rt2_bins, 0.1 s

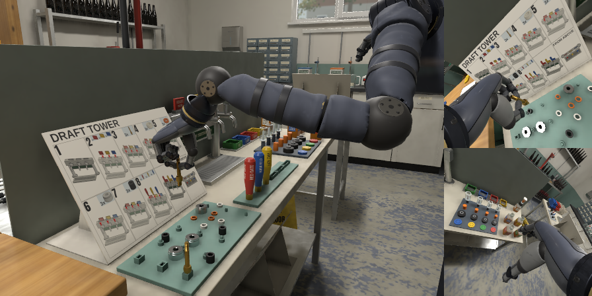R 420 -379 1226, 0 0 -100, 100 0 0, 96, tips 15 -12 123, 21 106 124, 4 106 125, -13 107 122, -28 104 102. L 329 668 986, 0 1 -100, -92 -39 0, 0, tips 18 -35 106, 19 -54 108, 7 -44 65, -10 -42 58, -22 -41 52. Base. Camera -282 1059 1233, 73 -63 -26, -65 -76 0

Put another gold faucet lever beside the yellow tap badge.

0 128 128 128 128 128 128 0 128 128 128 128 128 128 128 128 128 128 128 128 128 128 128 139 115 137 128 128 128 255 128 128 128 128 128 128 128 128 128 128 128 128 128 128 128 128 128 128
